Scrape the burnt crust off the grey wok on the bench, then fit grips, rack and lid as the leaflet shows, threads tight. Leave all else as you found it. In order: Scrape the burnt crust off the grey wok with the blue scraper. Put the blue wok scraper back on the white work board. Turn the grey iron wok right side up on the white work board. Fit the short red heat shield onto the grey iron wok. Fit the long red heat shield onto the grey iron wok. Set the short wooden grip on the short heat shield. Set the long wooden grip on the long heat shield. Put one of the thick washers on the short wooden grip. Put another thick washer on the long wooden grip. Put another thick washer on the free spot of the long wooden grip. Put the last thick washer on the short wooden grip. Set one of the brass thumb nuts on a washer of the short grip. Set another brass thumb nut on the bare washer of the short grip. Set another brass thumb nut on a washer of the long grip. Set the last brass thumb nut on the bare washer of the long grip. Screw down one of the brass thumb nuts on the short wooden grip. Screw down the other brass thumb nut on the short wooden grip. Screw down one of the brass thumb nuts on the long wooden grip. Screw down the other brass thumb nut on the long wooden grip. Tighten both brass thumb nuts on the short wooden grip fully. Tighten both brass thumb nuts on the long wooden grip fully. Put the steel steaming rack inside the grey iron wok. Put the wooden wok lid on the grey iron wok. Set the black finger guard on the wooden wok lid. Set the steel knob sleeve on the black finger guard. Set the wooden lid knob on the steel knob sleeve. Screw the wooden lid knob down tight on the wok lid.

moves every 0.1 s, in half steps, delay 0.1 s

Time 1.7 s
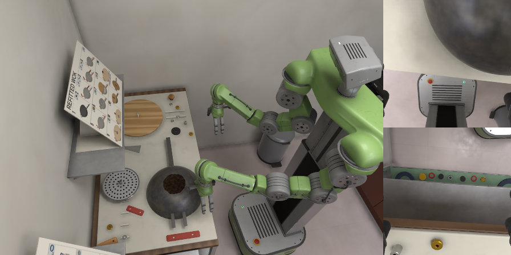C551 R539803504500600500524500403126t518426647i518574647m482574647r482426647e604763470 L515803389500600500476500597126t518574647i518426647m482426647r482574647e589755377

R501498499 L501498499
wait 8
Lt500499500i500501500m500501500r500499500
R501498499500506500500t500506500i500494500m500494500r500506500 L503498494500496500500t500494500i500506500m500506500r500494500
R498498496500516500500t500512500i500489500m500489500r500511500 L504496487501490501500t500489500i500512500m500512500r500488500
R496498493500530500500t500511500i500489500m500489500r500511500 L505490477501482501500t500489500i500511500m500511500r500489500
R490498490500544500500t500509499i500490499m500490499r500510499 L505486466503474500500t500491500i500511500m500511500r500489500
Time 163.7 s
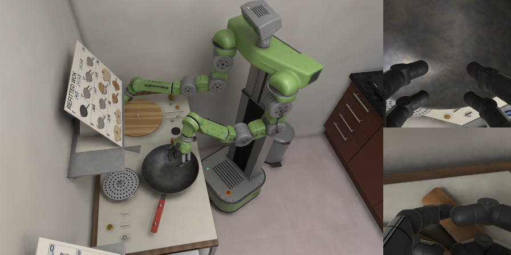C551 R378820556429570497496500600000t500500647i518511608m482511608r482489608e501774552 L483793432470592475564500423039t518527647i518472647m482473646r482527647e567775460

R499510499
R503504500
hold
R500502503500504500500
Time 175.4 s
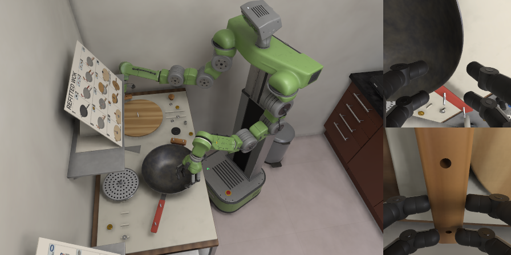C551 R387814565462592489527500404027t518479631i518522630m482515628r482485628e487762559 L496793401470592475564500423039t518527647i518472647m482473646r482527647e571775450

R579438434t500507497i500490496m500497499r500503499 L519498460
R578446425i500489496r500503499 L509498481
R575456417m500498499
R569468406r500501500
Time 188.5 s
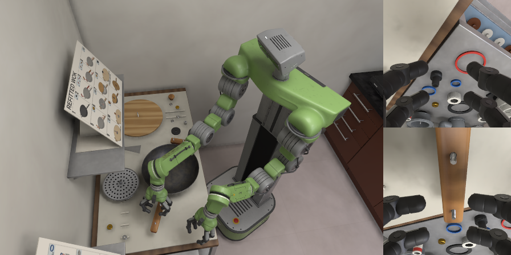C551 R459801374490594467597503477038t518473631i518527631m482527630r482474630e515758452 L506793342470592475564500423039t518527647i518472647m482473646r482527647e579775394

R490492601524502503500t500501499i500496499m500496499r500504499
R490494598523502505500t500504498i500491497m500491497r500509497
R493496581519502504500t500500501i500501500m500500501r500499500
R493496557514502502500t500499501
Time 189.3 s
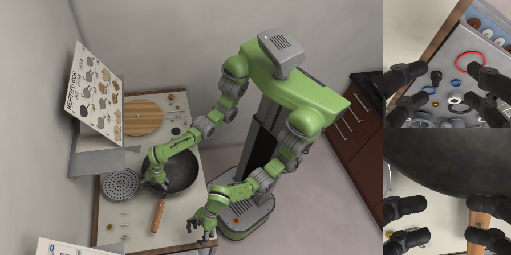C551 R456800398486598485597510477035t518474631i518526630m482525631r482475630e518759460 L506793342470592475564500423039t518527647i518472647m482473646r482527647e579775394

R501498501
hold
B500500495
B500500486
B500500474
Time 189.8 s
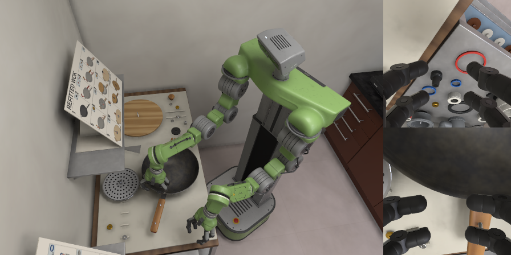C551 R456800398486598486597511477035t518474630i518526631m482525631r482475630e517759460 L505793342470592475564500423039t518527647i518472647m482473646r482527647e579775394

B500500463
B500499453
B500499444
B500499436
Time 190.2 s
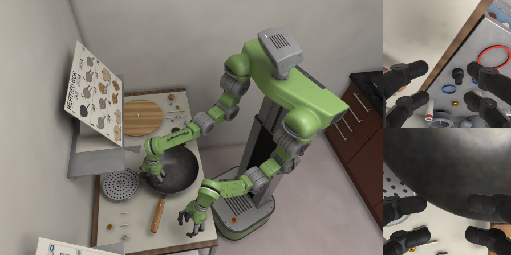C551 R450800412484598487594511467035t518474630i518526631m482525631r482475630e517759468 L494793352468592478556500417039t518527647i518472647m482473646r482527647e572775396

B500500429
B500500423
B500500419
B501499416
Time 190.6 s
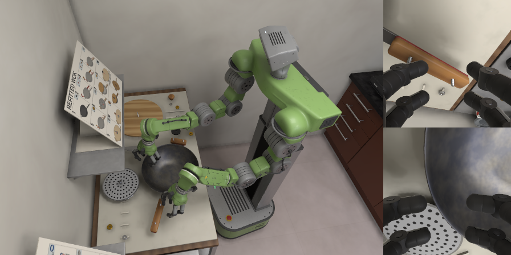C551 R442800447482598491584511447035t518474631i518526631m482525631r482475630e520759488 L471793378464592486536500407039t518527647i518472647m482473646r482527647e555775405

B501499416
B500499416
B500499417
B500499420
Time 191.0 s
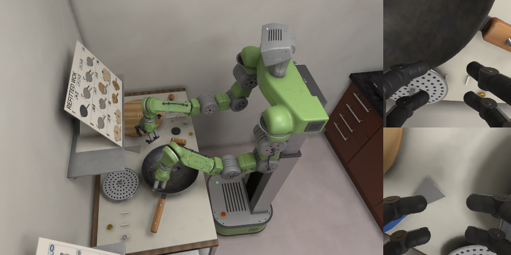C551 R440800480481598495571510431035t518474630i518526631m482525631r482475630e525759502 L455793407462592494516500401039t518527647i518472647m482473646r482527647e545775414

B500499425
B500500431
B500500438
B500500446
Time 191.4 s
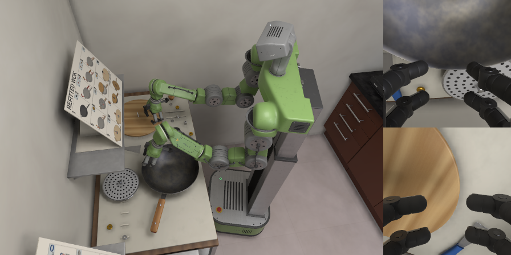C551 R447800514480598499555510417035t518474631i518526631m482525631r482475630e535759517 L445792439461592502495500400039t518527647i518472647m482473646r482527647e535775427

B500499455
B500500466
B500500477
B500500488
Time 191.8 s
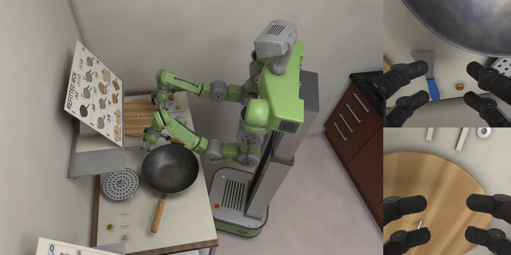C551 R456800534480598502542510410035t518474631i518526631m482525631r482475630e543759525 L443792461462592507480500402039t518527647i518472647m482473646r482527647e530775436

hold
hold
hold
hold
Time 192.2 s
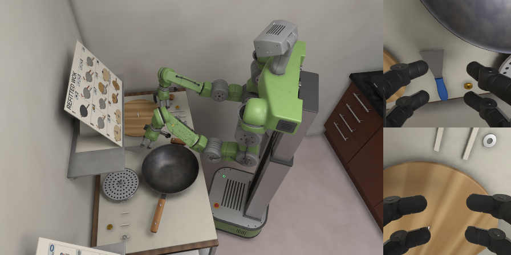C551 R456800536480598502541511409035t518474631i518526631m482525631r482475630e543759526 L443793463462592508479500402039t518527647i518472647m482473646r482527647e529775437

hold
R513502501500500497500 L503496491
R523508502501500493500 L501494479
R544518503502502486500 L497488459
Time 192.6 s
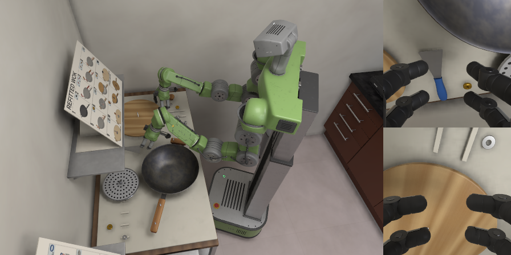C551 R458801536481598502541510410035t518474631i518526631m482525631r482475630e543759526 L443792462462592508479500402039t518527647i518472647m482473646r482527647e529775437

R562528504502504480500 L494482439
R582538506503504473500 L490478420
R595542507503504467500 L488474404
R596544508505504466500 L488472396
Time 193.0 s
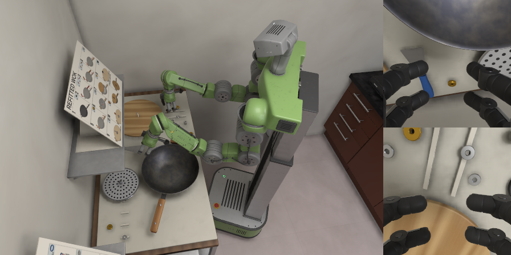C551 R471807538496600505541506409035t518474631i518526631m482525631r482475630e548760525 L441789448462592509479500402039t518527647i518472647m482473646r482527647e529774433

R588542509505504469500 L490472397
R568536506502502474500 L490476411
R548526504501502482500 L492480427
R526516502 L494486451
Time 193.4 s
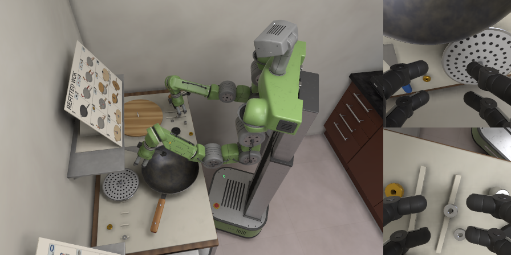C551 R488815539516598507539500408035t518474631i518526631m482525631r482475630e554760525 L439784427462592509479501402039t518527647i518472647m482473646r482527647e526770424

R513508501501500496500 L498490470
L501494487
R503500500
hold
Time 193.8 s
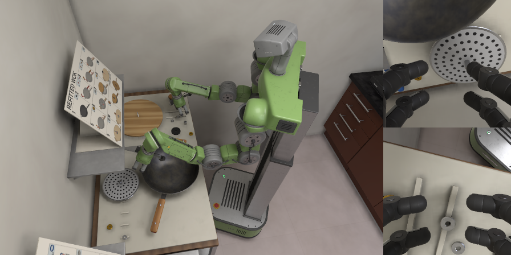C551 R490816539518598508539500408035t518474631i518526631m482525631r482475630e555760525 L438782423462592508479500402039t518527647i518472647m482473646r482527647e525769423

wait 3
L503498503
hold
hold
L504498501
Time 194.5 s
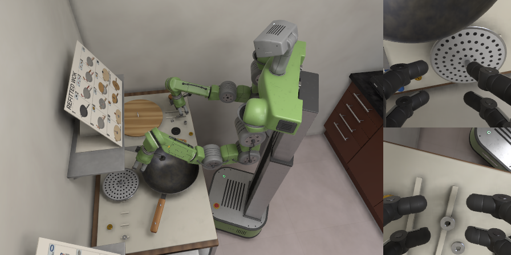C551 R490816539518598508539500408035t518474631i518526631m482525631r482475630e555760525 L438782423462592508479500402039t518527647i518472647m482473646r482527647e525769423

hold
hold
R501506501
R499516501
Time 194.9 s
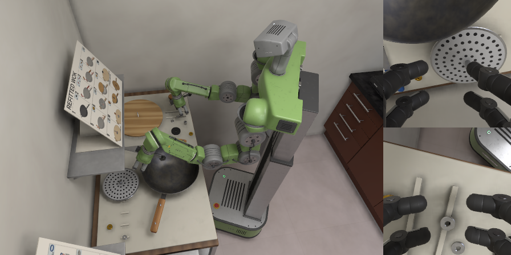C551 R490817539518598508539500408035t518474631i518526631m482525631r482475630e555761525 L438782423462592508479500402039t518527647i518472647m482473646r482527647e525769423

R496530499
R493538496
R494538497
R496530499
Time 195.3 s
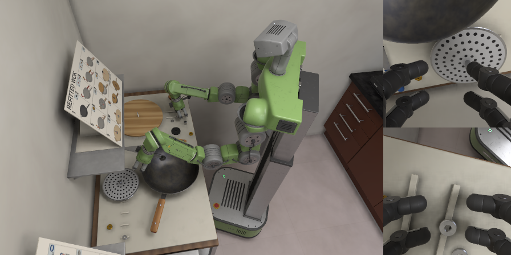C551 R488824539519598508539500408035t518474631i518526631m482525631r482475630e553764525 L438782423462592508479500402039t518527647i518472647m482473646r482527647e525769423

R500518500
R503510500
hold
hold
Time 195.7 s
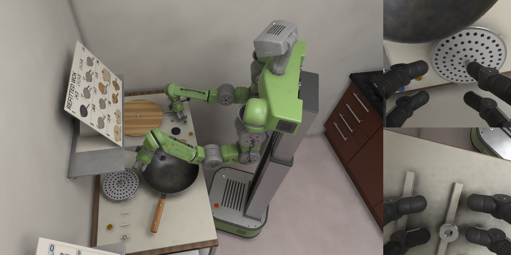C551 R488827539518598508539500408035t518474631i518526631m482525631r482475630e553766525 L438782423462592508479500402039t518527647i518472647m482473646r482527647e525769423

hold
Rt500507500i500494500m500494500r500505500
Rt500513500i500489500m500489500r500511500
Ri500488500m500488500r500512500
Rt500499499i500498499m500498499r500502499
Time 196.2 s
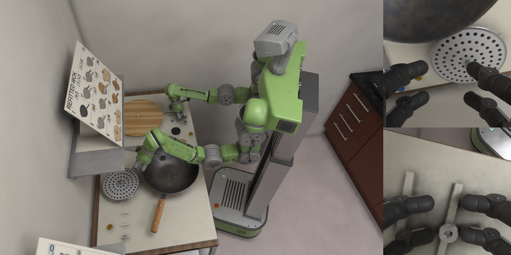C551 R488827539518598508539500408015t518485631i518517631m482517631r482484631e553766525 L438782423462592508479500402039t518527647i518472647m482473646r482527647e525769423

Rt500495500i500499500m500499500r500501500
Rt500499500i500497500
Rt500504500m500499500r500500501
Rt500505500m500500499
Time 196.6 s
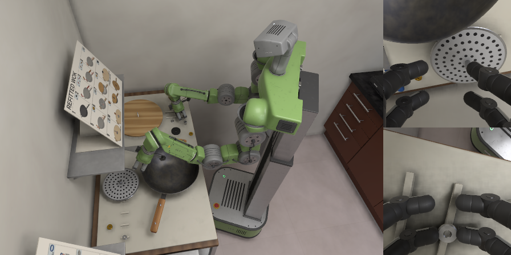C551 R488827539518598508539500408016t518483630i518514631m482516631r482484631e553766525 L438782423462592508479500402039t518527647i518472647m482473646r482527647e525769423

Rt500501500i500499499m500497499r500503499
Rt500501499i500496498m500494498r500506497
Rt500503497i500494496m500491496r500509495
Rt500501498i500497498m500494497r500506497
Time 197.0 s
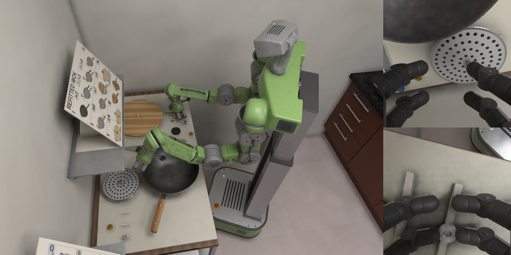C551 R488827539518598508539500408007t518487629i518510628m482515630r482485630e553766525 L438782423462592508479500402039t518527647i518472647m482473646r482527647e525769423

Rt500499500m500495498r500505498
Rt500499501m500494498r500506498
Rt500501500i500499500m500494497r500507497
Ri500498499m500493496
Rt500502499m500492496r500508496
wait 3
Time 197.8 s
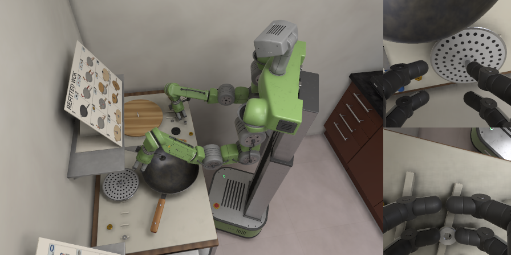C551 R488827539518598508539500408002t518489628i518507627m482515630r482485630e553766525 L438782423462592508479500402039t518527647i518472647m482473646r482527647e525769423

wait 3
R501496501
R501490499
R501480496500498500500
R501472482500490500500
R500466465500480500500
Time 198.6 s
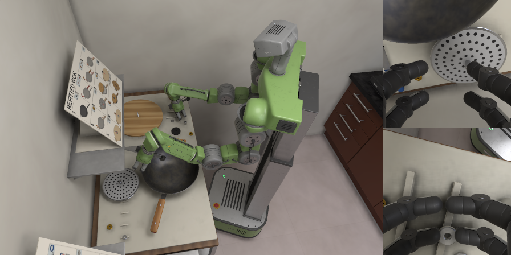C551 R488824538518598508540500408002t518489628i518507627m482515630r482485630e553764524 L438782423462592508479500402039t518527647i518472647m482473646r482527647e525769423

R495460441500468500500
R489458421500460500500
R486460407500452500500
R484462403500448500500
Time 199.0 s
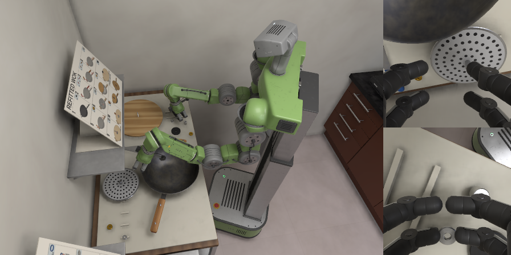C551 R487817528516598512557500418002t518489628i518507627m482515630r482485630e553761520 L438782423462592508479500402039t518527647i518472647m482473646r482527647e525769423

R484462400499448499500
R484462400499448499500
R486460401499448501500
R487462403499448501500
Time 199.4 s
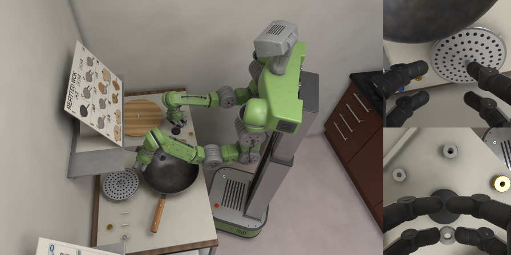C551 R482809505511598518585500448002t518489628i518507627m482515630r482485630e551757509 L438782423462592508479500402039t518527647i518472647m482473646r482527647e525769423

R487464408499452501500
R487468417499456499500
R491478434499466499500
R494486453499476501500
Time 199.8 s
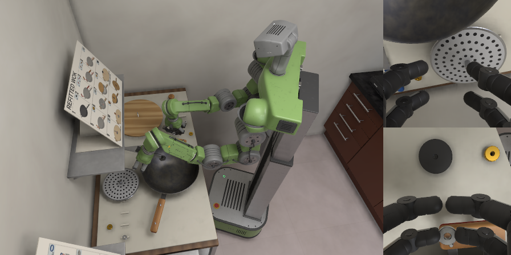C551 R479802486505598520598500479002t518489628i518507627m482515630r482485630e547754501 L438782423462592508479500402039t518527647i518472647m482473646r482527647e525769423

R498494476499486501500
R501498493
hold
hold
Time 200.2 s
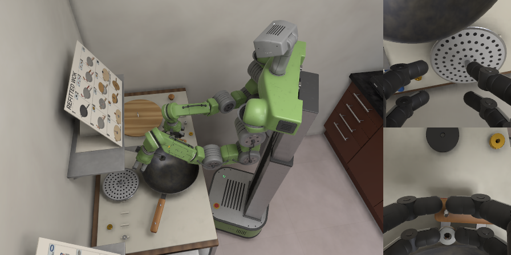C551 R479801482503598520599500488002t518489628i518507627m482515630r482485630e547754500 L438782423462592508479500402039t518527647i518472647m482473646r482527647e525769423

hold
hold
R503504506
R503510511
R503518517
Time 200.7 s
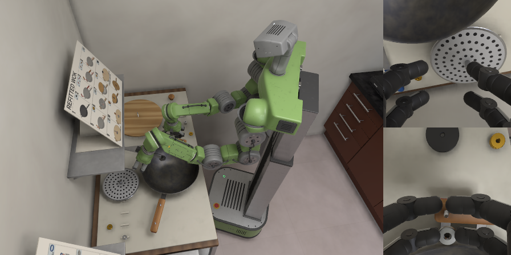C551 R479802482502598520599500487002t518489628i518507627m482515630r482485630e547754500 L438783423462592508479500402039t518527647i518472647m482473646r482527647e525769423

R502522518
R502518513
R502508507
hold
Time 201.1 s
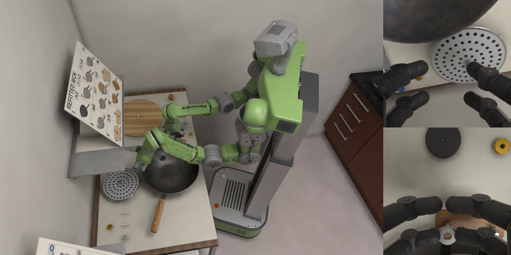C551 R478806485503598520599500487002t518489628i518507627m482515630r482485630e547758501 L438782423462592508479500402039t518527647i518472647m482473646r482527647e525769423

hold
R503500500
hold
hold
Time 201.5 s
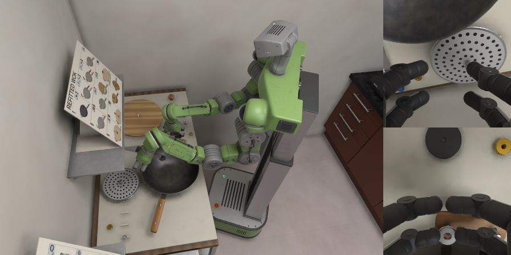C551 R478806485503598520599500487002t518489628i518507627m482515630r482485630e548758501 L438782423462592508479500402039t518527647i518472647m482473646r482527647e525769423

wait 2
R504502501
R504504501
R503506500
R501506501
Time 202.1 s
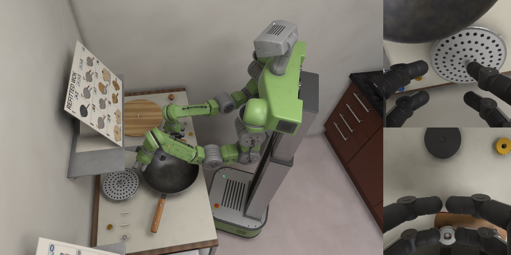C551 R479807485503598520599500487002t518489628i518507627m482515630r482485630e548758501 L438782423462592508479500402039t518527647i518472647m482473646r482527647e525769423

R501508501
R503512503
R504512501
R503510500
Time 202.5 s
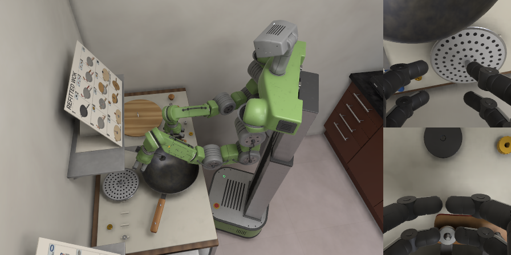C551 R479810485503598520599500487002t518489628i518507627m482515630r482485630e548760501 L438782423462592508479500402039t518527647i518472647m482473646r482527647e525769423

hold
R501500501
hold
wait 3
Rt500496501i500504502m500497498r500503498
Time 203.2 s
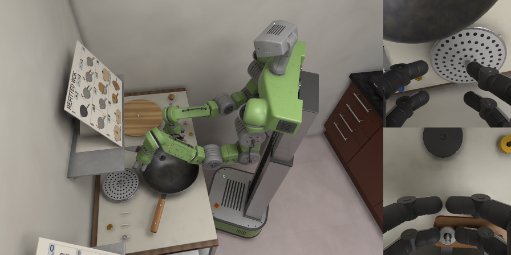C551 R478810485503598520599500487002t518489628i518507627m482515630r482485630e548760501 L438782423462592508479500402039t518527647i518472647m482473646r482527647e525769423

Rt500490503i500513503m500505500r500495500
Rt500486504i500518503m500511500r500489500
Rt500489503i500515502m500512501r500489501
Rt500494501m500508501
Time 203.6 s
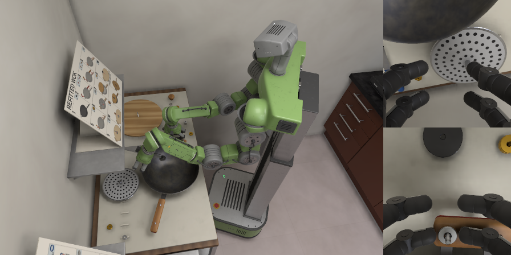C551 R478810485503598520599500487028t518477631i518520630m482521630r482478630e548760501 L438782423462592508479500402039t518527647i518472647m482473646r482527647e525769423

hold
Rt500500499
Rm500502501
hold
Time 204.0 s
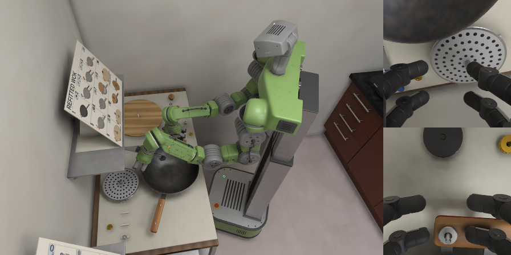C551 R478810485503598520599500487036t518474631i518526630m482526630r482474630e548760501 L438782423462592508479500402039t518527647i518472647m482473646r482527647e525769423

Rm500502501
R504496501
R504492501m500502501
R501478501
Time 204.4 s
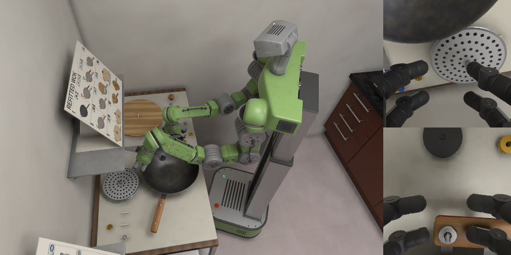C551 R479810485503598520599500487036t518474631i518526630m482527631r482474630e548760501 L438783423462592508479500402039t518527647i518472647m482473646r482527647e525769423

R501466501m500499500
R501464501
R503472500
R503484500
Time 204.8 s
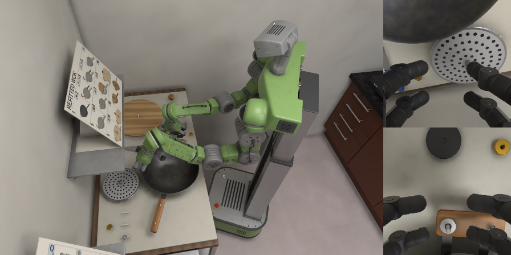C551 R478804485502598520599500487036t518474631i518526630m482527631r482474630e548757501 L438782423462592508479500402039t518527647i518472647m482473646r482527647e525769423

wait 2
Lr500501500
Lt500507502i500493502m500493502r500507502
Lt500521504i500478504m500478504r500522504
Lt500534502i500464502m500464502r500536502
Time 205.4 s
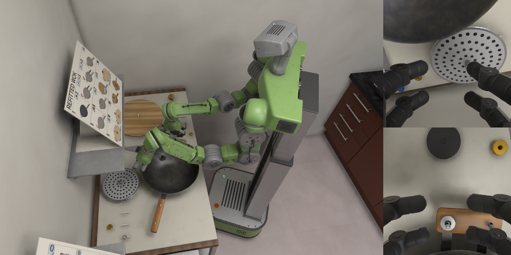C551 R478803485503598520599500487036t518474631i518526630m482526631r482474630e547755501 L438782423462592508479500402042t518529648i518471647m482471647r482529647e525769423

Lt500537498i500463498m500463498r500537498
Lt500523496i500475496m500475496r500525496
Lt500513496
hold
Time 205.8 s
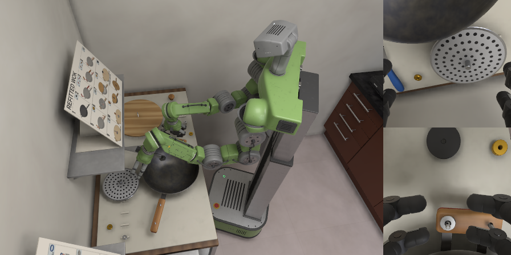C551 R478803485503598520599500487036t518474631i518526630m482526631r482474630e547755501 L438782423462592508479500402124t518570648i518430648m482430648r482569648e525769423

Lr500502499
Lt500499500
R504498504 L503498503t500493501i500502500m500502500r500498500
R506500514 L504500507499502499500t500488500i500508500m500508500r500492500
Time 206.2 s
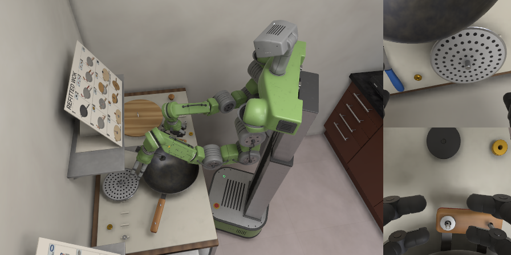C551 R478803485503598520599500487036t518474631i518526630m482526631r482474630e547756501 L438782423462592508479500402126t518574646i518427647m482427647r482574647e525769423

R511502529 L508502515499504499500t500488500i500511500m500512500r500488500
R522506556 L512506531494510497500t500491499i500510499m500511499r500489499
R530508583 L520512546493514496500t500494500i500510500m500510500r500489500
R537512606 L525516559490520493500t500495500i500511500m500511500r500488500
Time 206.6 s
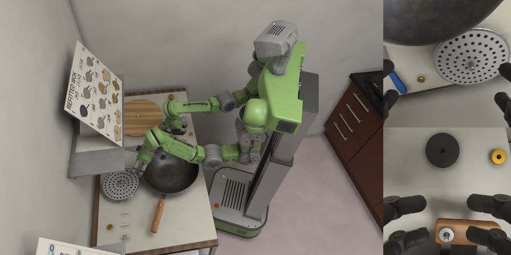C551 R480804490502598520599500487036t518474631i518526630m482526631r482474630e550757504 L439783426463593508476499403106t518560647i518438647m482439647r482561647e526769424

R542512619 L528518567490522493500t500496500i500511500m500512500r500488500
R545514624e528514529 L528520570488524492500t500495500i500511500m500511500r500488499e504510525
R544514626 L529520568488522492500t500493500i500511496m500512494r500488493
R542514625 L526522568490522490500t500492500i500511491m500512489r500488488
